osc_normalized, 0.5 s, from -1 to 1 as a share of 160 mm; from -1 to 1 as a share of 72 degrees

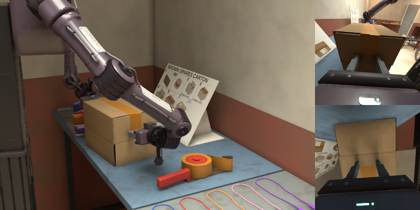R 349 -38 946, -35 91 -21, -93 -36 0, 50. L 232 239 946, 35 -91 -20, -93 -36 0, 50. Base. Camera 162 -1506 1511, 17 94 -30, 98 -18 -1

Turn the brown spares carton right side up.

[-0.041, 0.023, 0.154, 0.060, -0.129, 0.005, 0.09, -0.015, -0.074, 0.153, 0.056, -0.126, 0.006, 0.10, 0.000, 0.000, 0.000]
